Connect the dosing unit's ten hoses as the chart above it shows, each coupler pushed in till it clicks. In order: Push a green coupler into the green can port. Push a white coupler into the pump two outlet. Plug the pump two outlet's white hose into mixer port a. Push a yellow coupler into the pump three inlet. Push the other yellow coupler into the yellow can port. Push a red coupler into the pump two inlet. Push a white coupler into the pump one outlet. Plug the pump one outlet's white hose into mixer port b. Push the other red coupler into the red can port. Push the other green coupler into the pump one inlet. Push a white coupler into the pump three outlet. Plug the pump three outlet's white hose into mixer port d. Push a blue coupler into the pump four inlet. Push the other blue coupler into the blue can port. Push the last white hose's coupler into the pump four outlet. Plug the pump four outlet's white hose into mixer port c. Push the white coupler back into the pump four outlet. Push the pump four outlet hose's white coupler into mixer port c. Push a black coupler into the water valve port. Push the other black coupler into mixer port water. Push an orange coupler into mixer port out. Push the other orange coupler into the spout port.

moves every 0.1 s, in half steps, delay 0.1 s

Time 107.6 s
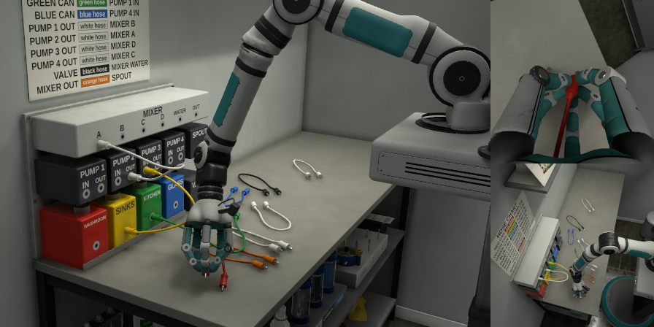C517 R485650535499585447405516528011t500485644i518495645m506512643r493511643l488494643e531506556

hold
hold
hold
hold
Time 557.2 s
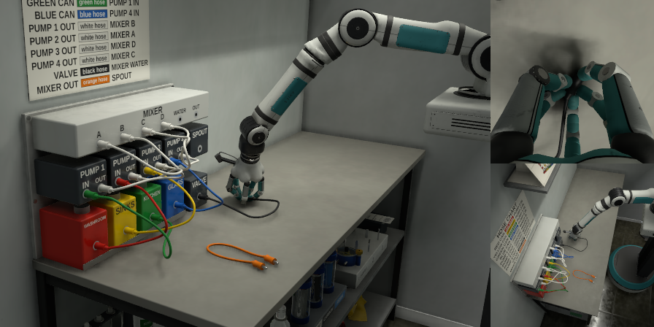C517 R506660675491594533595498530014t500486642i524492646m508511642r491514644l485494643e579524646

R506508500508500507500
R509508499519498513500
R510504495524496515500t500508495i474509485m490488490r510483488
R510502495524496517500t500510494i474508485m489486489r511482487l517507489
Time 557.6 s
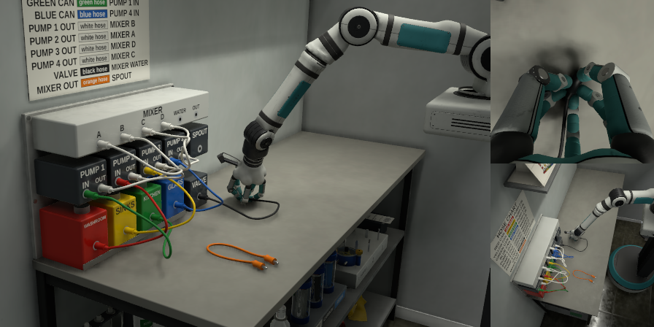C517 R506660675484589542595502531013t500486642i521494644m508511642r492514643l485494642e579523643

R508502496515498512500t500509495i477507487m490487490r510484488l516507490
R504498499t500510494i476507486m489486489r511483487l517508489
R504480499i475507485m489486488r511482487l518509489
R504458499t500511493i475508484m488485487r512481486l519509487
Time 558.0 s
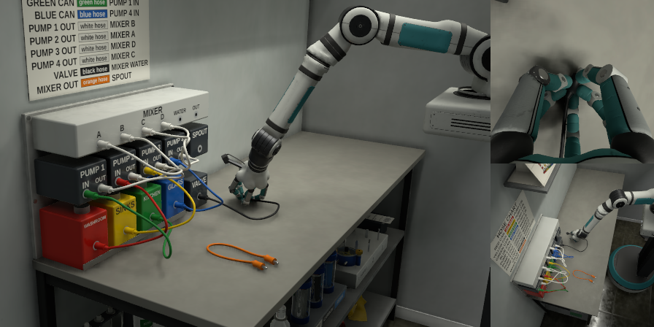C517 R507659675478584549594505533013t500486642i520494645m508510642r492514643l485493643e578522640

R502450501i475508483l520509486
R504458501
R504476501r512481485
hold
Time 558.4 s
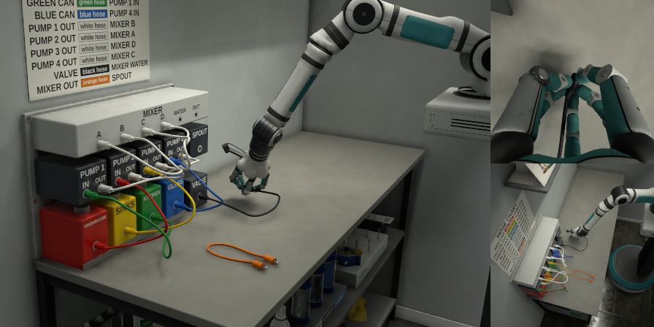C517 R507650675478584550594505533012t500486642i520494645m508510642r492513643l485493643e580515640

hold
Rl521509486
R503494499
R494482487500496500500
R484464475500492500500
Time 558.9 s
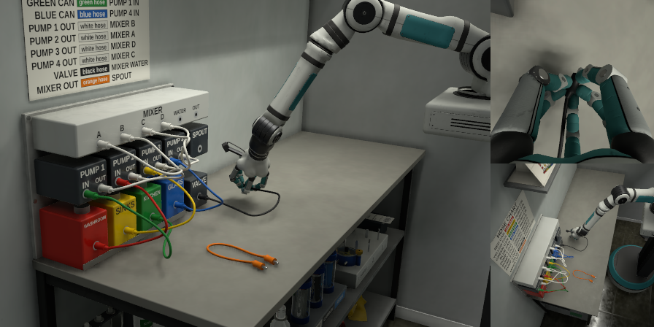C517 R507650675478584550594505533012t500486642i520494645m508510642r492513643l485493643e580514640

R473444463499488502500
R467432452501484504500l521509485
R459420443501482504500
R456414439499482504500t500512493i474508483m488484487r513481485l521509486
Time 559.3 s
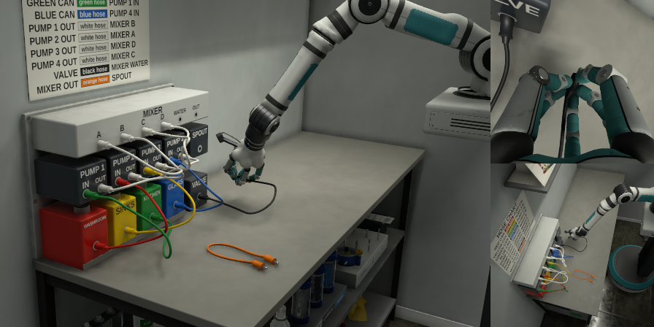C517 R500639666472583548591506542012t500486642i520494645m508510642r492513643l485493643e583507635

R454412439500482506500
R454412439499482508500
R454412439499482508500
R454412439499482508500
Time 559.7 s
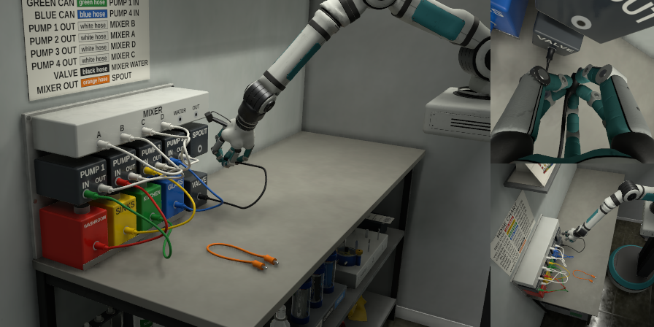C517 R490620652462582543584510554012t500486643i520494645m508510642r492513643l486493643e587498630

R454414439499482508500
R456414439499482508500
R459420443499484508500
R465430451499486508500
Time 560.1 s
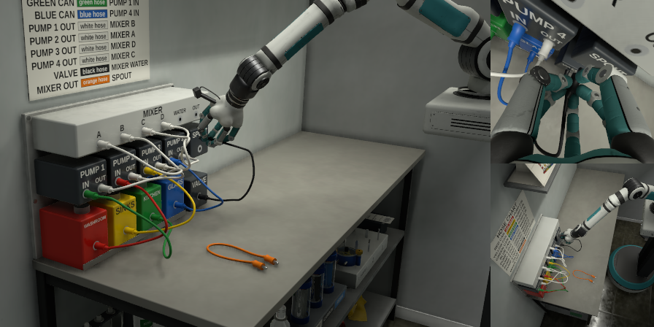C517 R478601639452579537575515565012t500486643i520494645m508510642r492513643l485493643e591492625

R475446463499490508500
R484462475500494506500
R494480487
hold
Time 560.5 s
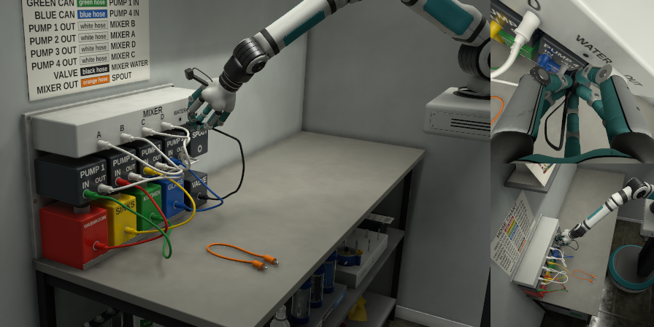C517 R471590630445577533568519571012t500486643i520494645m508510643r492513643l485493643e593489623

hold
R501496503
R499496504
R498496506498498499500
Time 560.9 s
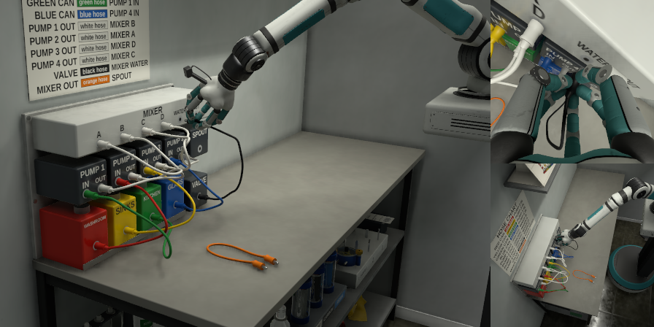C517 R471589629444576533568519571012t500486643i520494645m508510643r492513643l485493643e593489623

R495496507
R495496507
R496498505
R496498505499500502500
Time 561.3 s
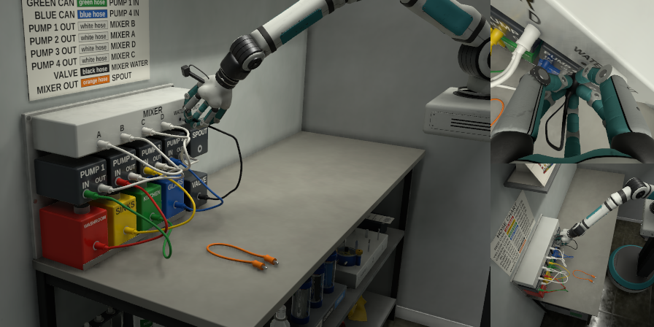C517 R469589631444577532568519571012t500486643i520494645m508510643r492513643l485493643e593490623

R495496507
R495496507
R493496506
R494498504
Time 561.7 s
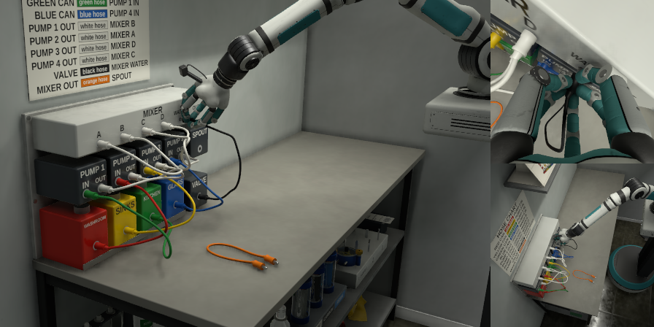C517 R467589632444576532567520571012t500486643i520494645m508510643r492513643l485493643e592491624

R499496504
hold
hold
R501496504504500506500t500509495i478507487m491488491r510484489l517508490
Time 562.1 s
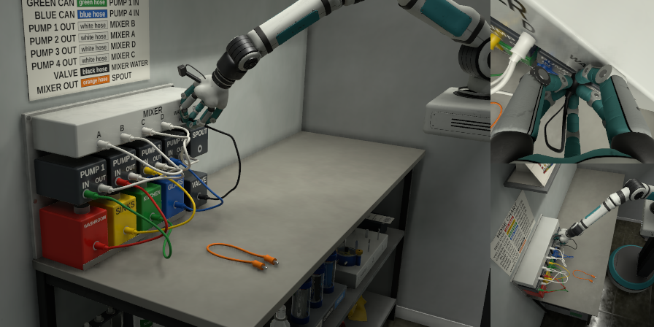C517 R467589632444577532567520571012t500487643i520494645m508510642r492514644l485493643e591492624

R501496504510500519500t500506497i482506490m493491494r508487492l513506493
R501494503514500526500t500504499i486504493m495494496r506490495l510505495
R501490503515500529500t500503499i488504494m496495497r505491496l509505496
R504490501515500529500t500502499i489504494m497496498r504492496l508504496
